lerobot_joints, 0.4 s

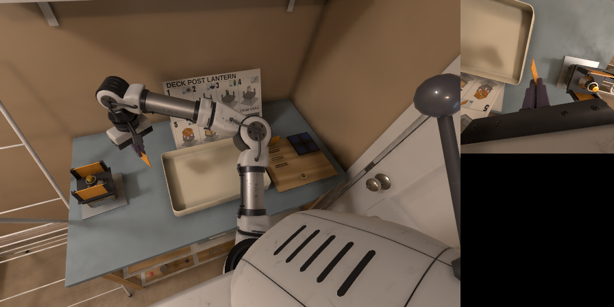R joints 26 117 -79 89 -60 103 40, 687 198 205, -7 -3 -100, -47 88 1, 2. Torso joints 563. Base. Camera 206 117 789, 54 -27 -80, -34 -93 9
{"j1.pos": 26.3, "j2.pos": 116.8, "j3.pos": -79.4, "j4.pos": 89.5, "j5.pos": -59.8, "j6.pos": 102.7, "j7.pos": 40.4, "grip.pos": 2, "t1.pos": 563.1, "forward.pos": 0.0, "left.pos": 0.0, "turn_left.pos": 0.0}

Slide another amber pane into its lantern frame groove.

{"j1.pos": 8.1, "j2.pos": 119.3, "j3.pos": -86.4, "j4.pos": 74.7, "j5.pos": -58.8, "j6.pos": 103.2, "j7.pos": 53.9, "grip.pos": 0, "t1.pos": 563.2, "forward.pos": -0.2, "left.pos": -0.2, "turn_left.pos": 0.0}
